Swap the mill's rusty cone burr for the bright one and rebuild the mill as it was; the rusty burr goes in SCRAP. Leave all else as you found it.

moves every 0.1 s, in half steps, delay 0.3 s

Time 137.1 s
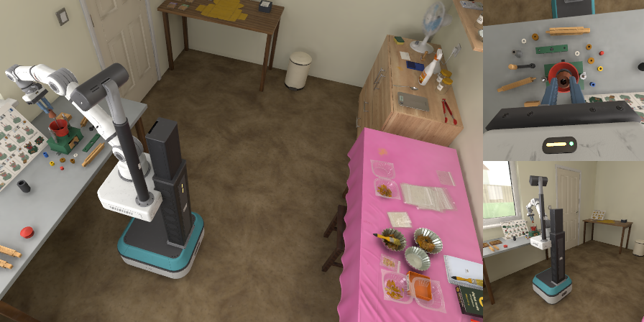C550 R260795564536593490473500404021e319718530

R453552413
R457568422
R463580433
R470592443
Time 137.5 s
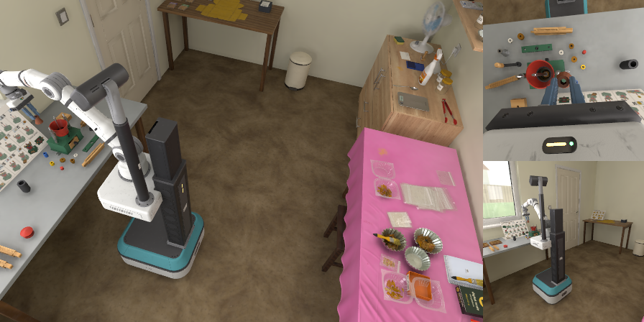C550 R250794546536593490473500404021e314720522

R474600452
R481604464
R485606474
R491610482
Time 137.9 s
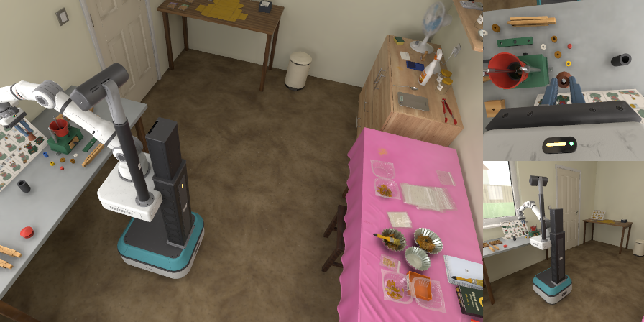C550 R242811531536593490473500404021e306727516

R495610486
R498598494
R499582498
R500556500
